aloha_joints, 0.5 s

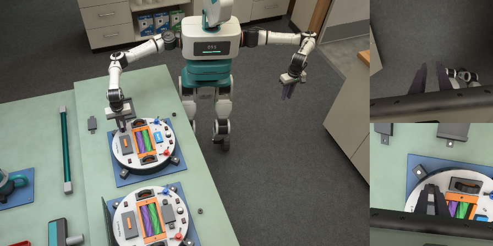R joints 73 67 -66 75 -98 96 -9, 483 -510 106, 1 0 -100, -25 97 0, 15. L joints 112 78 -96 110 100 -103 52, 381 400 207, 0 0 -100, 32 -95 0, 25. Torso joints 364. Base. Camera 1573 -201 1440, -64 2 -77, 4 100 -1
[1.949, 1.368, -1.675, 1.926, 1.738, -1.795, 0.904, 0.20, 1.269, 1.175, -1.152, 1.304, -1.718, 1.667, -0.156, 0.11, 0.364, 0.000, 0.000, 0.000]

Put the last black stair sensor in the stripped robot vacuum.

[1.949, 1.358, -1.675, 1.920, 1.740, -1.796, 0.906, 0.20, 1.241, 1.161, -1.165, 1.281, -1.723, 1.634, -0.164, 0.00, 0.363, 0.000, 0.000, 0.000]
